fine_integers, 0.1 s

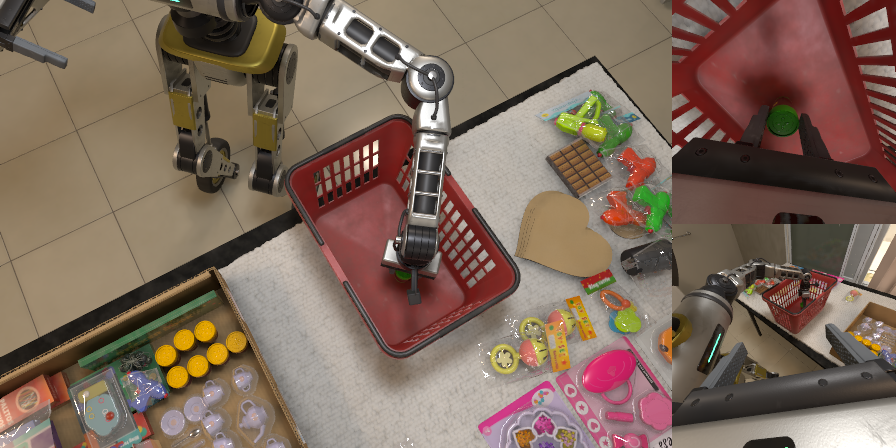R 280 -55 506, -4 89 -45, 99 10 11, 110. L 389 566 73, -1 -1 -100, 2 -100 1, 42. Camera 731 509 1241, -33 -9 -94, -28 96 0
27960,-5465,50599,-14140,-16778,-9933,11000,38891,56589,7347,31309,290,-115,4224

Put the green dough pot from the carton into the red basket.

27960,-5462,50596,-14137,-16777,-9931,11000,38912,56564,6762,31314,280,-106,3636
